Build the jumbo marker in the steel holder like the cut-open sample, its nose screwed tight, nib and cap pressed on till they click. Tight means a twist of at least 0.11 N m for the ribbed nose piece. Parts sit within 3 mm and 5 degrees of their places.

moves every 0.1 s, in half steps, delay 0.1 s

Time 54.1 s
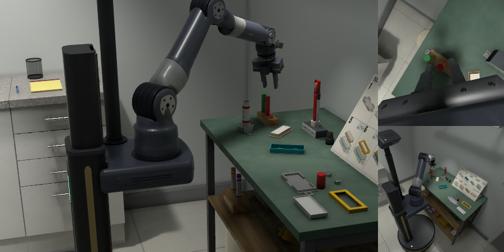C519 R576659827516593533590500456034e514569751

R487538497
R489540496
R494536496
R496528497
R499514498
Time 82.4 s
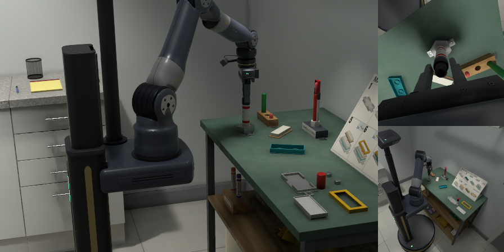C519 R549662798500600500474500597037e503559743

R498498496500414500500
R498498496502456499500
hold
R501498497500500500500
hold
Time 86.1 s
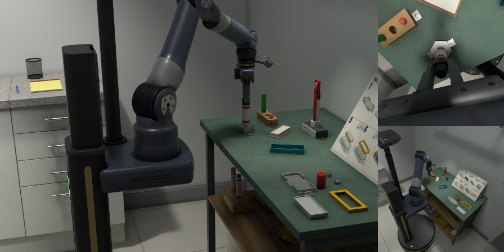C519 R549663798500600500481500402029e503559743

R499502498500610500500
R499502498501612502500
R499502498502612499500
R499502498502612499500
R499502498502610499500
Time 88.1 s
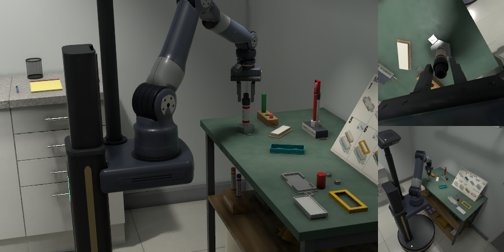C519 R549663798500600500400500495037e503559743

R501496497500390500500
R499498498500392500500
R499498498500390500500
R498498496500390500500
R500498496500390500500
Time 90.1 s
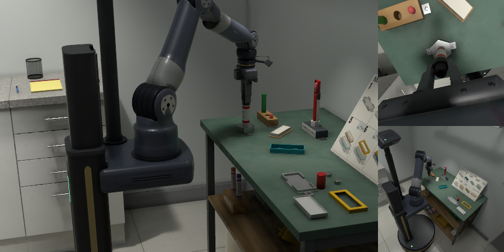C519 R549663798499600500514500401029e503559743

R499502498499582498500
R501502497500584500500
R501502497500584500500
R499502498500584500500
R498502496500584500500
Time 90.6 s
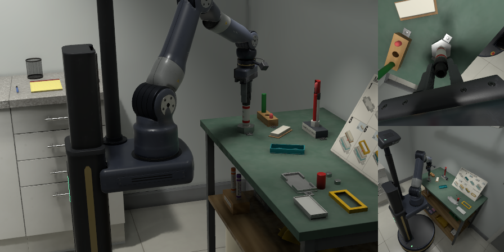C519 R549663798500600500440499420029e503559744

R498502496502578499500
R499502498500570500500
R499502498500558500500
R499502498500542500500
R499500498500524500500
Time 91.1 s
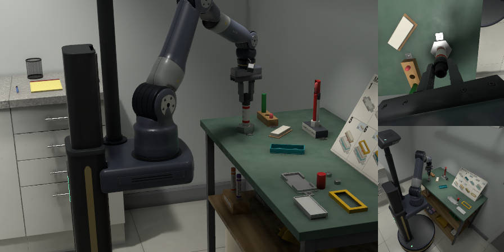C519 R549663798500600500406500466029e503559744

hold
hold
R499500498503502501511
hold
hold
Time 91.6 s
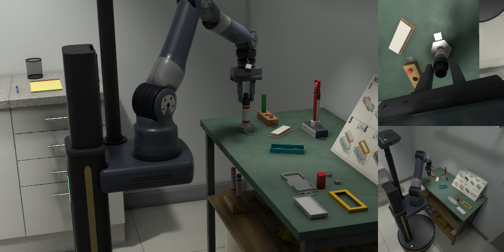C519 R549663798500600500405500470040e503559743

hold
R501496497
R501480497
R501458497500496500500
R504438500502480499500
R512430507504460498500
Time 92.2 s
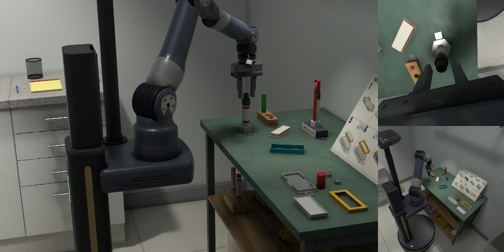C519 R550656799500600501407500464040e501557741

R526446516508438498500
R538470523510424497500
R542490526509418496500
R540502527510414493500
R539512525512412492500
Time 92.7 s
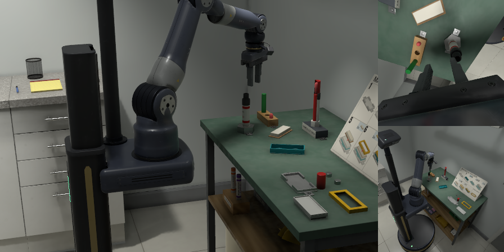C519 R559648805500600509452508413040e506559742

R536516522513414489500
R530520521512416488500
R528524520511416486500
R526528516510416484500
R525530514512416483500
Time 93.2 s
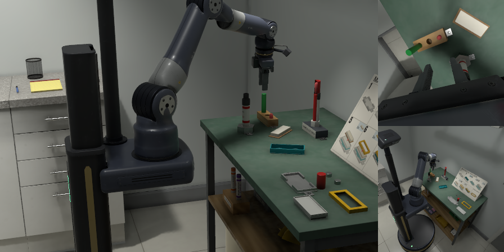C519 R568655812499598519530518406040e512565745

R522532513513416480500
R520536513512416479500
R517538512511418477500
R514542511511418477500
R513546509510420475500
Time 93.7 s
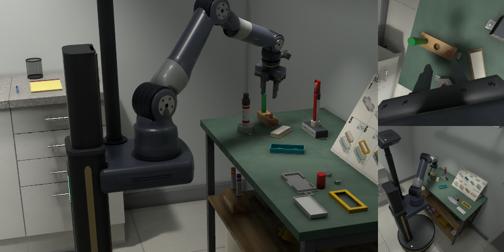C519 R573665816499596529590514458040e518570748

R511548508510426475500
R506540504508444480500
R504530500506462486500
R502514499504482491500
R499504498501494497500
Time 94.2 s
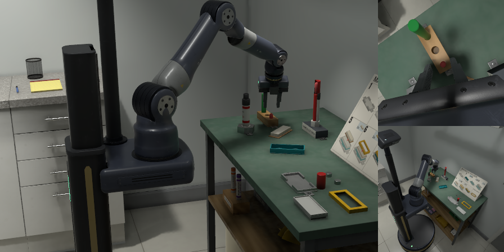C519 R576675817499594535600500502040e522575749

hold
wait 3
R499496498
R499494498
hold
hold
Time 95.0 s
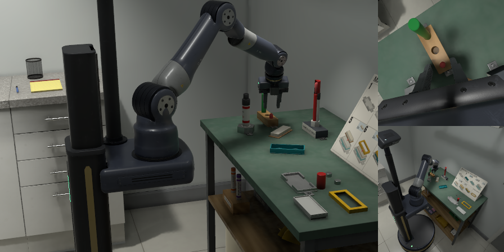C519 R576675817499594535600500502040e522575749

hold
R498510496502500499488
R496522497
R498530496
R499530498
R499528498
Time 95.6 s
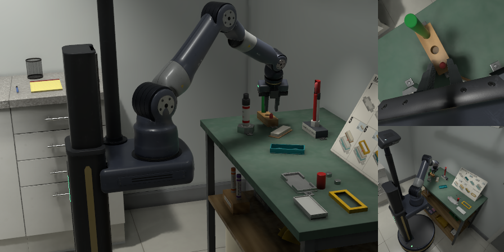C519 R576680817499594535600500502028e524577751

R496522497
R498512496
hold
hold
hold
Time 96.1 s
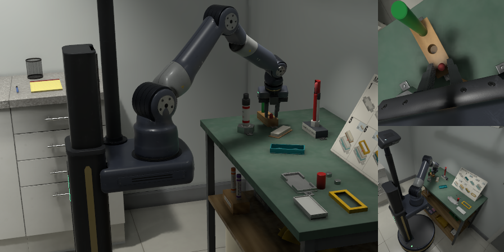C519 R575684817499594535600500502028e525579751

R499498498500500500472
hold
hold
hold
hold
hold
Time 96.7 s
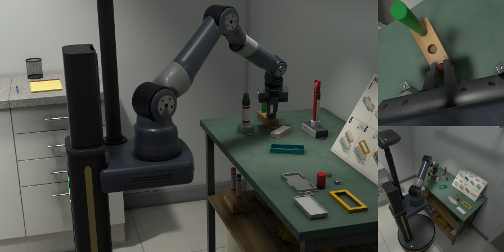C519 R575684817499594535600500502013e525579751

R499486498
R499468498
R489444492500504500500
R476426483500512500500
R462416472498520501500
R452416466498528501500
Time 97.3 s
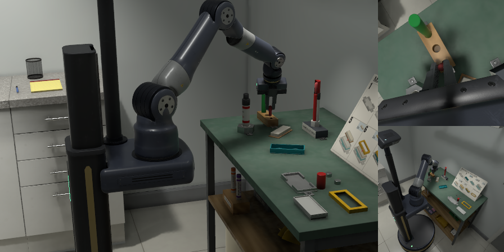C519 R572671815502594535600500496013e517568746

R447420461498532501500
R443422457500534500500
R441426458500532500500
R441434458501530502500
R447452461501524502500
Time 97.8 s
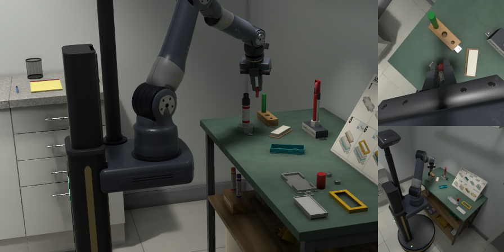C519 R557650805512594533594500467013e497552732

R459476471502514499500
R473492482500506500500
hold
hold
hold
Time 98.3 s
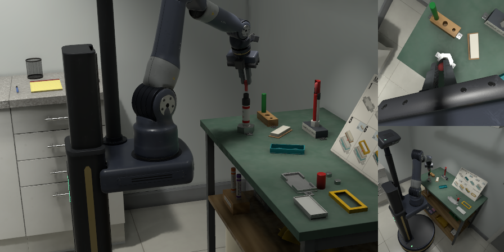C519 R550646799515594532591500458013e491549727

hold
hold
R501500497
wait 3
R499502498498500501500
R499506498493500504500
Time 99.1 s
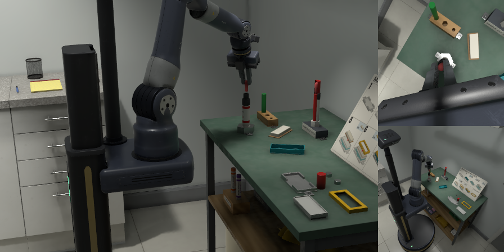C519 R550646799515594531591500458013e491549727

R499510498489500505500
R499510498493500504500
R499510498
R499508498
R499508498
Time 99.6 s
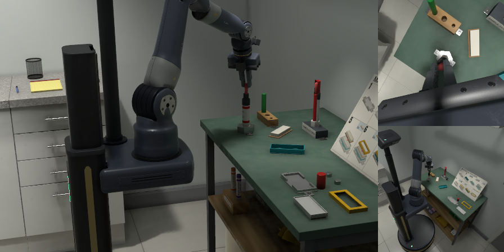C519 R550649800512596526591500458013e493550730

R499508498
R499508498
R501510497
R501510497
R499510498
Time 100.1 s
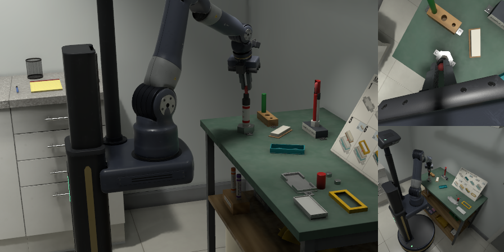C519 R550652800512596526591500458013e494551731

R499508498
hold
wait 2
R499500498
R499506498
R499510498
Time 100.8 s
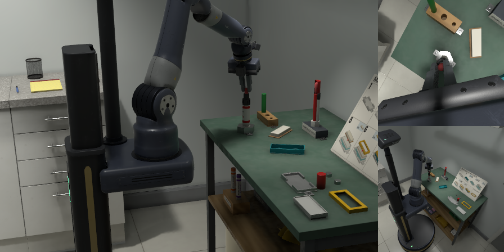C519 R550653800512596526591500458013e495551731

R498512496
R498518496
R499522498
R499528498
R499532498
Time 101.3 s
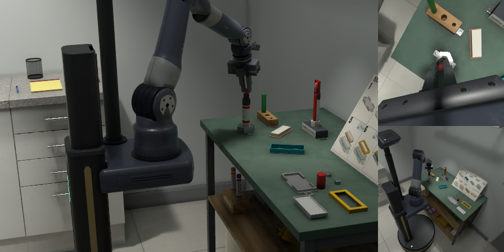C519 R550654800513595528591500458013e495551732

R498534496
R498536496
R499538498
R503500501500500500500
R500500500496500502500
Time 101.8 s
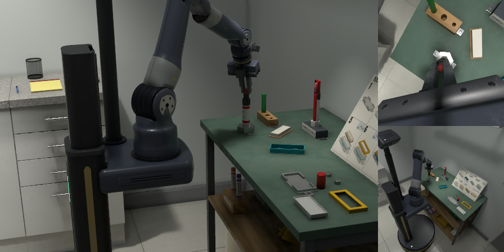C519 R550655799513595528591500458013e495551731

hold
R499502498500500500500
hold
hold
R499500498
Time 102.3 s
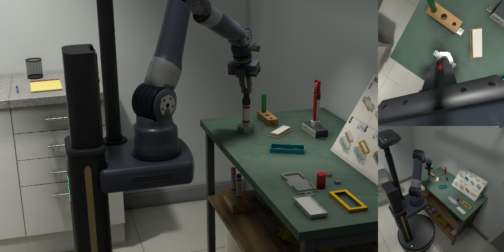C519 R550655800513595527591500458013e495551732

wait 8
R499498498500500500529
hold
hold
hold
hold
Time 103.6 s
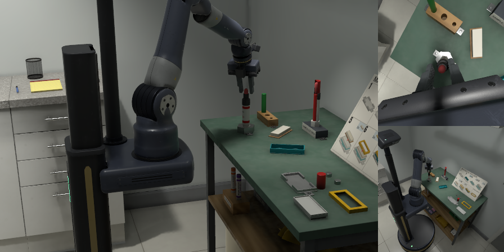C519 R550655800513596527591500458040e495551732

hold
R501492497
R500472496498500501500
R501452484498502501500
R510442457498506501500
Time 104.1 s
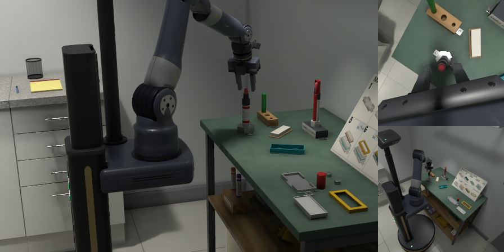C519 R550649799512596526590500457042e493550730

R522446427499510503500
R531466404499514503500
R534486394498518501500
R535498391498518501500
R535506391498520501500
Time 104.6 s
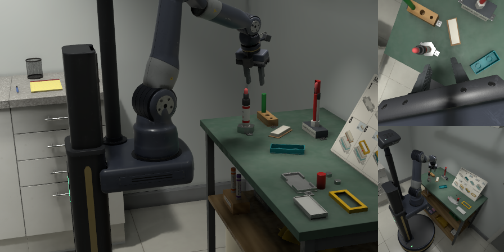C519 R558641774514596524584501445042e488546717

R534510389498520501500
R534514389498522501500
R535516391497522499500
R536518393497524499500
R534522394498524501500
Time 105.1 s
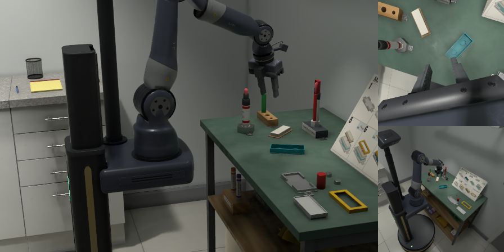C519 R568645745518596519571501429042e488545710

R534524394498524501500
R535526391497524499500
R535528391497524499500
R533530392499524498500
R535532395499524498500
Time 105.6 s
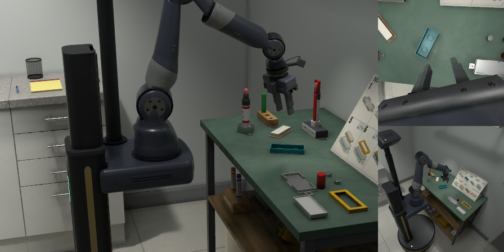C519 R577652716522597515553501415042e495547705

R533532396499524498500
R535534395499522498500
R534536394499522498500
R533540399499520498500
R533544399499520498500
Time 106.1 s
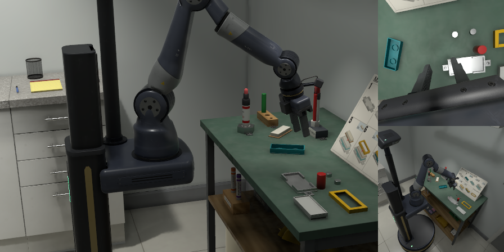C519 R586662688525596510535501406042e508552696

R533546401499518498500
R530550407499516498500
R525548420498514496500
R517540445499510498500
R509526469499506498500
